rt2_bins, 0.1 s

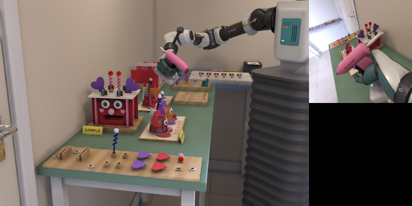R 459 -289 171, 0 72 -70, 100 -6 -7, 0, tips 14 20 124, 19 34 100, 6 34 102, -8 25 74, -16 24 83. Base. Camera 1346 811 434, -56 -78 -27, -81 58 0

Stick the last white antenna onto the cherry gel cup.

0 122 150 117 152 122 131 255 128 128 128 128 128 128 128 128 128 128 128 128 128 128 128 128 128 128
